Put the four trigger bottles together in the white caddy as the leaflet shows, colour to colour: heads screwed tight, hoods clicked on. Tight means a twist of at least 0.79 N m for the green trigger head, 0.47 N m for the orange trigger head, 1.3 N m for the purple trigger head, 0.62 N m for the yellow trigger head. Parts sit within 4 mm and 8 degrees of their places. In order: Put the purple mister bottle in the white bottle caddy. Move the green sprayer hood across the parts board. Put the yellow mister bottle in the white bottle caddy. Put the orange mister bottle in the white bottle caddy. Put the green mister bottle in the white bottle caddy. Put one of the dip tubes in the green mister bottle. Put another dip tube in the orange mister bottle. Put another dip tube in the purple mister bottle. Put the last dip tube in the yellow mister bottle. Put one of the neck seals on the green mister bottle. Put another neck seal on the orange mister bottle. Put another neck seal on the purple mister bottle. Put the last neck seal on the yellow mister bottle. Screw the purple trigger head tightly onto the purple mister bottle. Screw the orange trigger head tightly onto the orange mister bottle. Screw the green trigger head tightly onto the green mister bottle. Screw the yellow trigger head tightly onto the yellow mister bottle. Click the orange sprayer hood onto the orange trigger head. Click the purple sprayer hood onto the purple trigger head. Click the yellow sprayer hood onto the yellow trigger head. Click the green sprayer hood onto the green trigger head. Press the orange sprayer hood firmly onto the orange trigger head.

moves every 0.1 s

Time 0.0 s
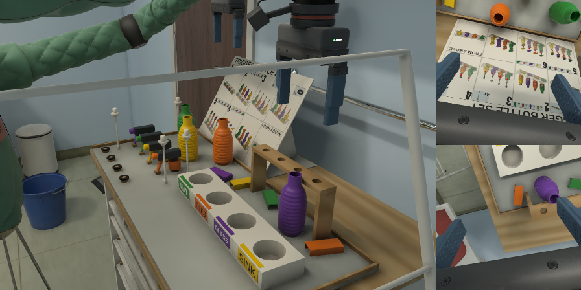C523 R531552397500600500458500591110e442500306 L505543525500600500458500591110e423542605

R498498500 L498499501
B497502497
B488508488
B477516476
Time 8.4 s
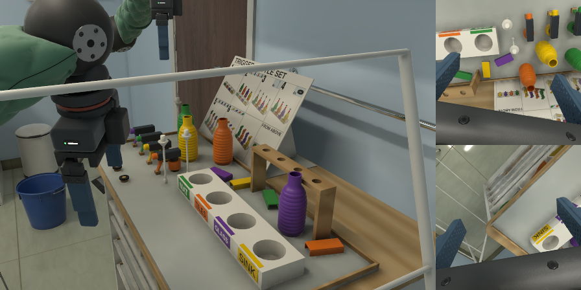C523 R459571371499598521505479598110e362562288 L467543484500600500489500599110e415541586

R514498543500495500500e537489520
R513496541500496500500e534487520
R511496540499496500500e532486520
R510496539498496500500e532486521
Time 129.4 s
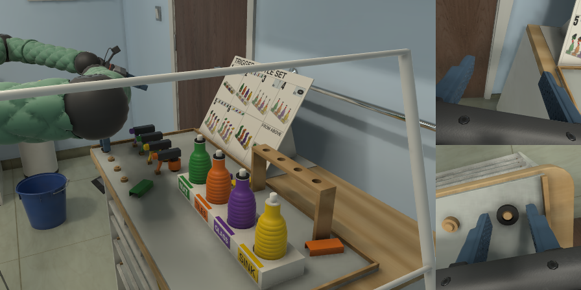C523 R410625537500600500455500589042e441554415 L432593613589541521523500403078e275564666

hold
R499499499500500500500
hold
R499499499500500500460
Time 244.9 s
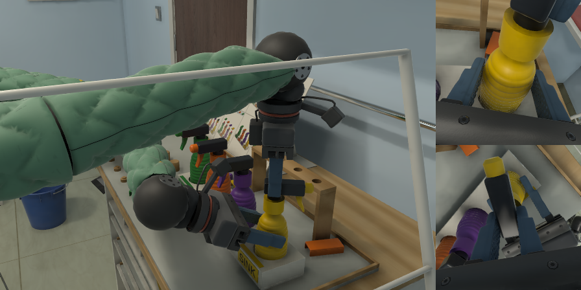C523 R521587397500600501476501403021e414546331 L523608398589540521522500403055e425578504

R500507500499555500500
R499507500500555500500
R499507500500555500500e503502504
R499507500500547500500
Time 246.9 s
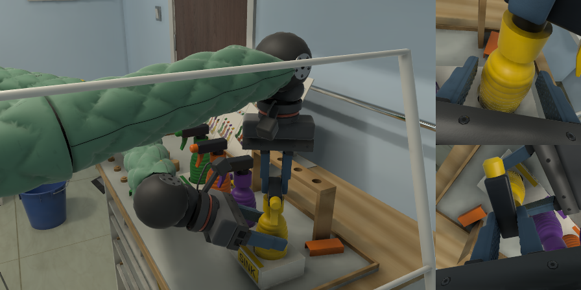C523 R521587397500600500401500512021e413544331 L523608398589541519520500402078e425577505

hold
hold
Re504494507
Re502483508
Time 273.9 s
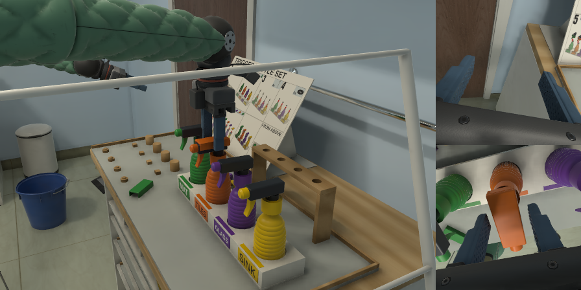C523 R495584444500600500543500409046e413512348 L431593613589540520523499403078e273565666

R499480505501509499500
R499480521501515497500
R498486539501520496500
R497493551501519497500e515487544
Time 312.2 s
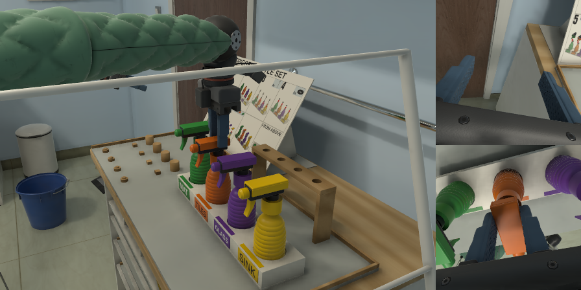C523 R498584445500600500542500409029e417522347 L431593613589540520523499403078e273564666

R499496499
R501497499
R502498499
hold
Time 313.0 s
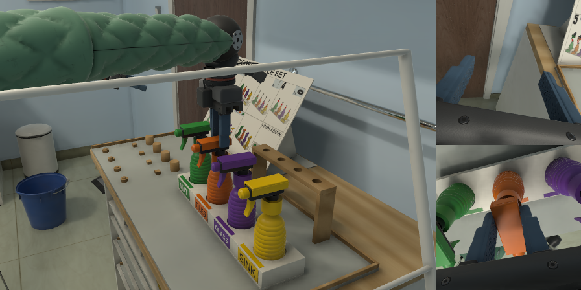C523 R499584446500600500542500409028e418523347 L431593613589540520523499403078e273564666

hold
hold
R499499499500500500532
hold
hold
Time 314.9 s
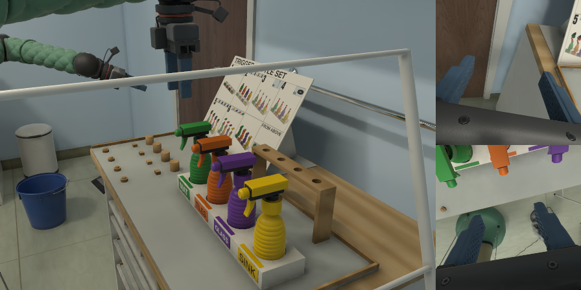C523 R477553435501600500542500409060e402510333 L431593613589540520523499403078e273565666

R474496485
R486504491
R494503497
hold
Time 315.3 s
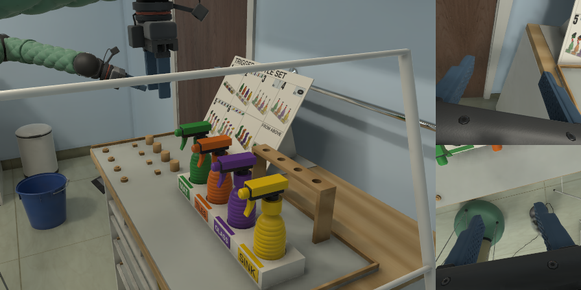C523 R470553431501600500542500409060e398511327 L431593613589540520523500403078e274565666

hold
hold
hold
hold
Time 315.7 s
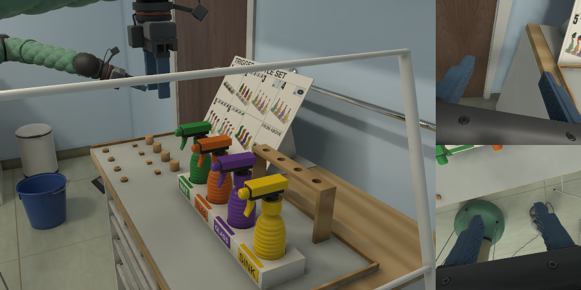C523 R469553431500600500542500409060e397511327 L431593613589540520523499403078e273564666

hold
hold
hold
hold
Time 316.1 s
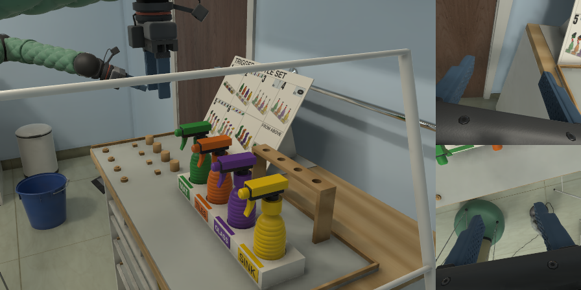C523 R469553431500600500542500409060e398511327 L431593613589540520523499403078e273565666

hold
hold
hold
hold
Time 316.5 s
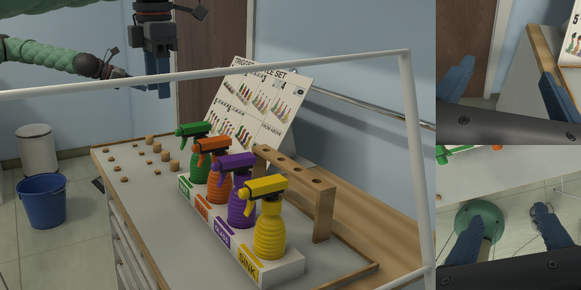C523 R469553431500600500542500409060e398511327 L431593613589540520523499403078e273564666

done
